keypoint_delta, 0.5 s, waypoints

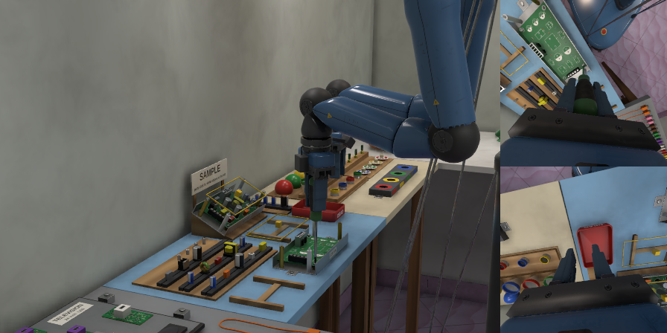R 240 525 2023, 0 100 0, -42 0 -91, 32. L 144 488 1606, 0 100 0, 34 0 -94, 30. Base. Camera 650, 0 24 97, 100 1 0

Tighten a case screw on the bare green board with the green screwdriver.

R500500500 L502499499503500546497500456 B500500500
